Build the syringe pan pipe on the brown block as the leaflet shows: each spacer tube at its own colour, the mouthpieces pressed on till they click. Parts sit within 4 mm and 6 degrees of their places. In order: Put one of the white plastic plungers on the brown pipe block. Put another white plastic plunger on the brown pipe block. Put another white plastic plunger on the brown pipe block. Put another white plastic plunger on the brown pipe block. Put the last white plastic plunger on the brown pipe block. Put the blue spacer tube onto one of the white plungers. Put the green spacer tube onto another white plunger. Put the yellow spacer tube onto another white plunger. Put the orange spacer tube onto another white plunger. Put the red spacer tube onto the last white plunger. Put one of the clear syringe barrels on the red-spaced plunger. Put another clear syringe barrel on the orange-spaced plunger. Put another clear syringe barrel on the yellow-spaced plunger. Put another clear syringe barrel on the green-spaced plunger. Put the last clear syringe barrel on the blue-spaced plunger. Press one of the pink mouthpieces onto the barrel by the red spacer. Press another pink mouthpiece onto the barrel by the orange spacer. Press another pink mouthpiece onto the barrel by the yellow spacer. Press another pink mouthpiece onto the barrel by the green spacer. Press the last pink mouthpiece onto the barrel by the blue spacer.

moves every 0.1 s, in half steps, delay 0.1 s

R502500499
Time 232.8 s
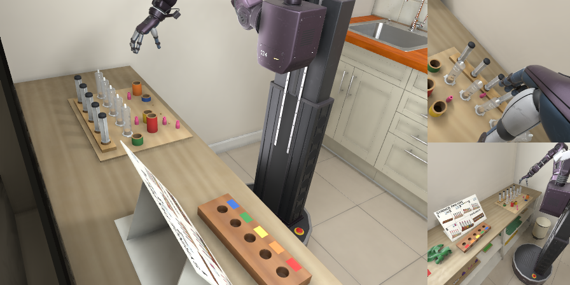C534 R444620577500600500422500438081t513490603i518589604m503589605r489590602l476588586e499527617

hold
Ri501500500r500491501l500498501
R501498497m501500500r500464495l502480506
Ri502500500m502500500r502447473l505455497
Rr502458456l506449473
Rl503469461
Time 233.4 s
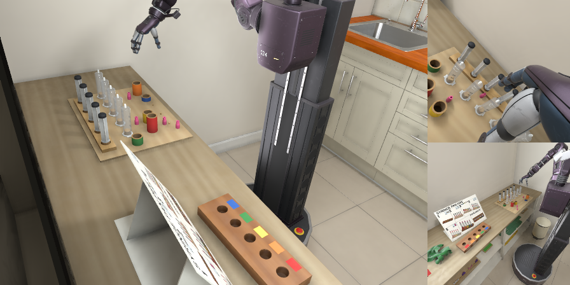C534 R444620577500600500422500438081t513490603i519589604m504589605r489552595l478564591e499527616

Rl502491469
Rl500500489
Rr500500496l501500496
R500498500r500501497
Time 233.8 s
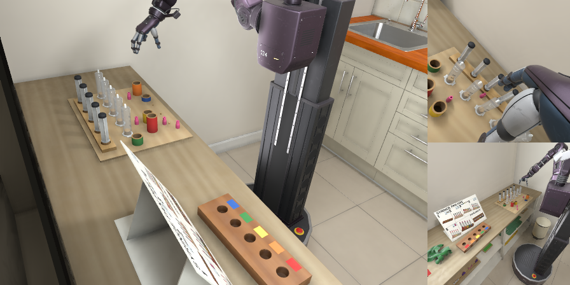C534 R444620577500600500422500438081t513489603i520589604m505589605r491533559l482532552e499527616

R491492510499504504500
R475482526498508511500r500500499
R458470544498514518500
R445460566497520522500
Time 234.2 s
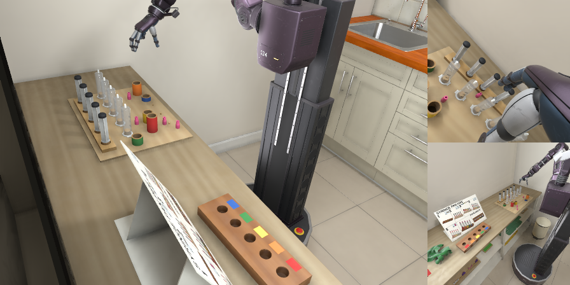C534 R441618579497600499420497440081t513489603i520589604m505589605r491534556l482533551e500527619

R438456588496526525500e527524571
R437456609497530527500e530536585
R442466629498534524500e529548589
R449480639498538520500e527560590
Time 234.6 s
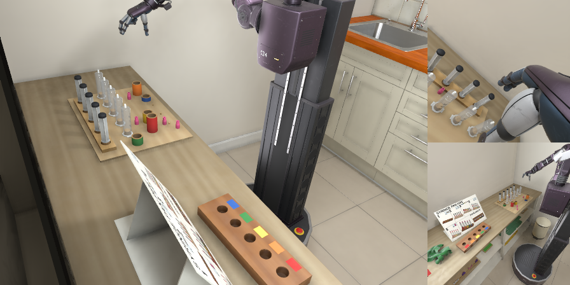C534 R428610597480598498413481455081t513489603i520589604m505589605r491534556l482532551e506532632

R458502640500538511500e522576588
R470526631499536503500e516588581
R482550617498530494500e508596569
R488570591498524488500e498600556
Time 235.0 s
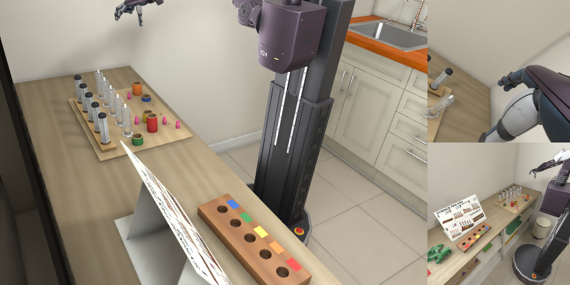C534 R419610626472596503406473480081t513489603i520589604m505589605r491534556l482532551e511546650

R492584562496516482500e487604541
R494586530494506477500e477598525
R494584502495496474500e468592511
R493576479496490476500e464580500
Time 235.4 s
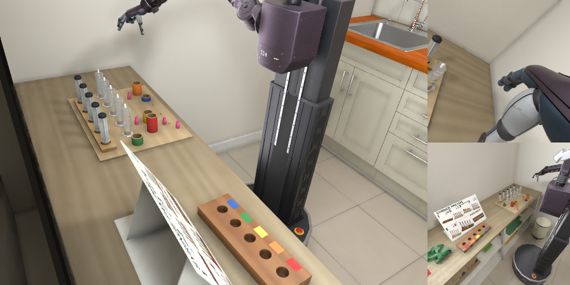C534 R417628641486599501401486491081t513489603i520589604m505589605r491534556l482532551e507571660

R491562463495486479500e463564490
R490548455493482481500e461554484
R490532453495480487500e464542483
R490520455497482491500e468528482
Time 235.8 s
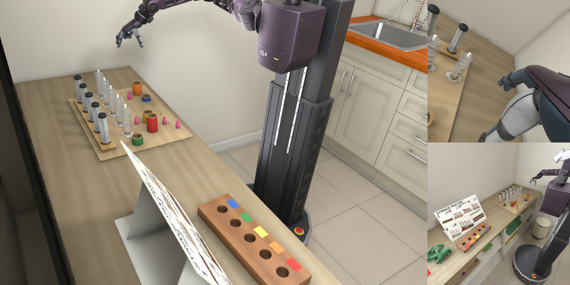C534 R415640635500600497402500482081t513489603i520589604m505589605r491534556l482532551e501581658

R495514462497484492500e473520484
R497508473498490494500e481514490
R499502485499494496500
hold
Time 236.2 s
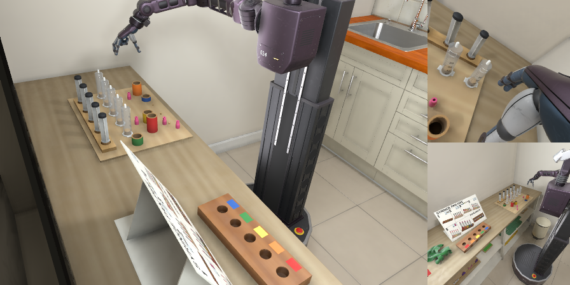C534 R414643627507600495404505471081t513489603i520589604m505589605r491534556l482532551e496585655

R501498497
hold
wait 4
R503498497
hold
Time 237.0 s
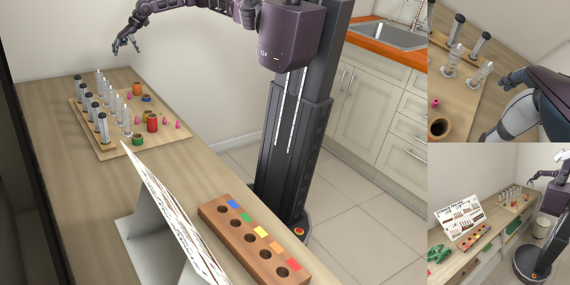C534 R414643626507600495405506470081t513489603i520589604m505589605r491534556l482532551e496585654

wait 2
R501500496
R499500485500494500500
R494498470499486496500
R487494452498478494500
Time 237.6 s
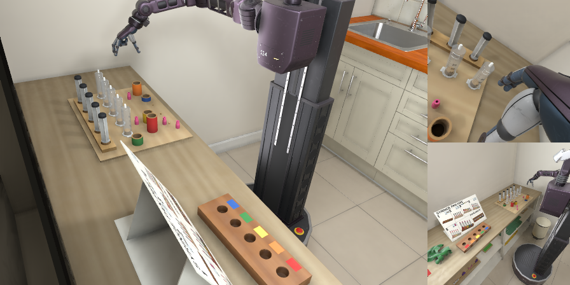C534 R414643625507600495405506468081t513489603i520589604m505589605r491534556l482532551e495586654

R480486433496470495500
R478472421497462497500
R478452412498454501500
R479432410499450504500
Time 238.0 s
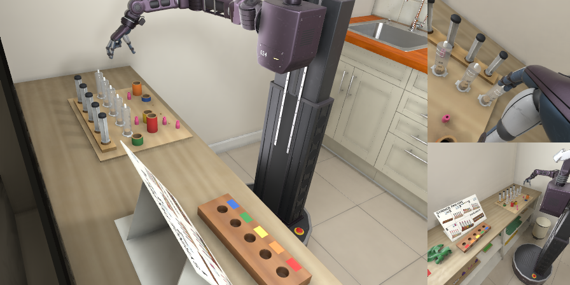C534 R410641613512599495414508450081t513489603i520589604m505589605r491534556l482532551e488588647

R480416414498448507500
R484406425500452511500
R491404438500458513500
R496410453501464515500
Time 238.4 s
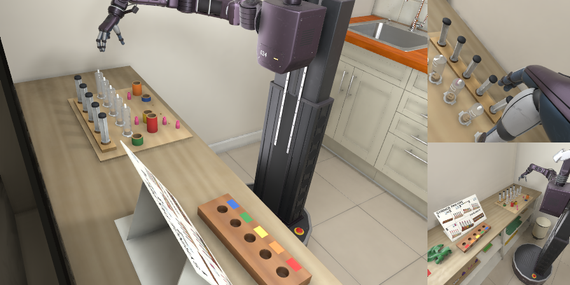C534 R406624596509600498437504422081t513489603i520589604m505589605r491534556l482532551e478588635

R499430468500472513500
R500456483501484508500
R502480493e501468496
Re512422509
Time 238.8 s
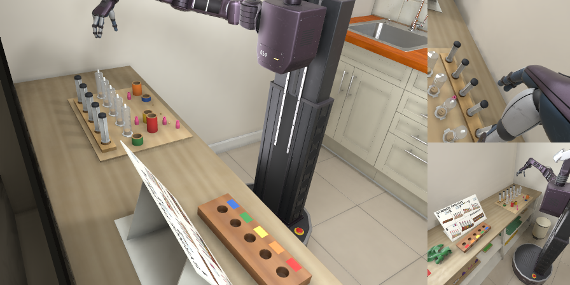C534 R404610589500600499454500411081t513489603i520589604m505589605r491534556l482532551e474584628

R504498501500500500500
hold
hold
B501502501
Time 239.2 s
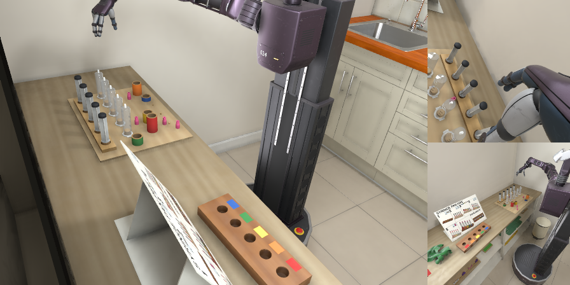C534 R405609588500600500455500411081t513489603i520589604m505589605r491534556l482532551e475574629

B506510504
B514521508
B521532513
B527542517
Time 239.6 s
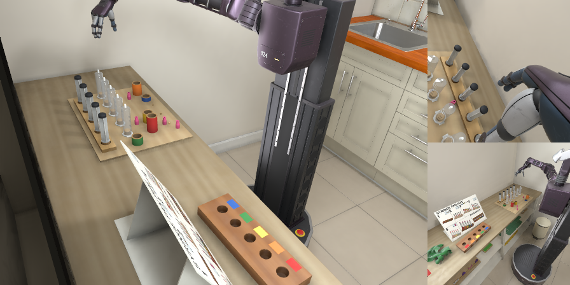C534 R405609583500600499456499410081t513489603i520589604m505589605r491534556l482532551e475575623

B531549520
B532551521
B532551521
B530547519
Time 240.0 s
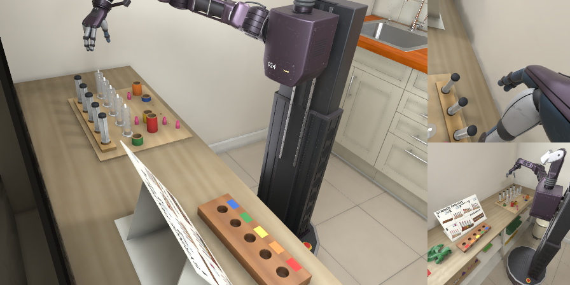C534 R407609547500600500461500408081t513489603i520589604m505589605r491534556l482532551e475575593

B526541517
R502498506 B521533514
B514523509
B507512505
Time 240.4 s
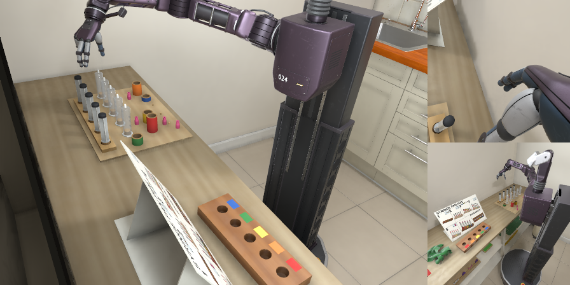C534 R411609516500600500466500406081t513489603i520589604m505589605r491534556l482532551e476575566

hold
hold
hold
hold
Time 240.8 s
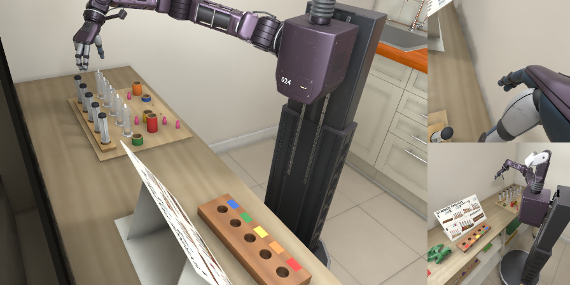C534 R412609512500600500467500406081t513489603i520589604m505589605r491534556l482532551e477575562

hold
hold
hold
hold
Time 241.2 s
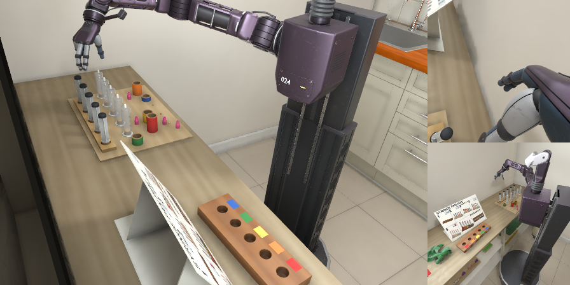C534 R412609511500600500467500406081t513489603i520589604m505589605r491534556l482532551e477575562

R504504499e500506500
R504518499e500520500
R504536499e500536500
R502548499e500546500
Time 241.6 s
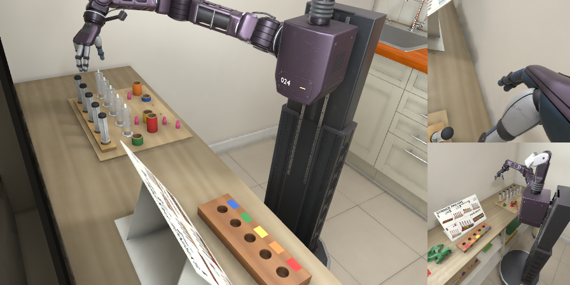C534 R412611512500600500467500406081t513489603i520589604m505589605r491534556l482532551e477576562

R502550499e500546500
R502548499e500546500
R504540499e500544500
R504536499e500542500
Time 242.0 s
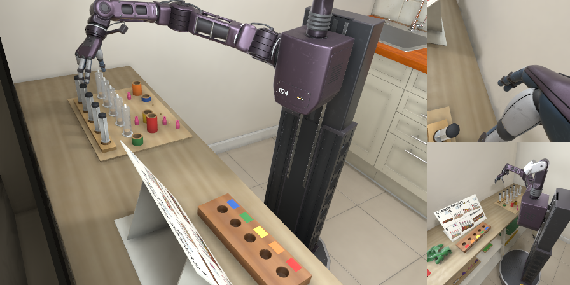C534 R412621512500600500467500406081t513489603i520589604m505589605r491534556l482532551e477586562

R504530499e499536498
R503516501e499526496
hold
R504498499
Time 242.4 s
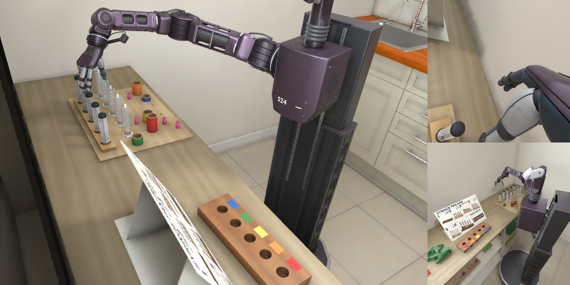C534 R412628512501600500467500406081t513489603i520589604m505589605r491534556l482532551e477593562

hold
hold
R502500499
R501504497t500509501i500488501m500491500
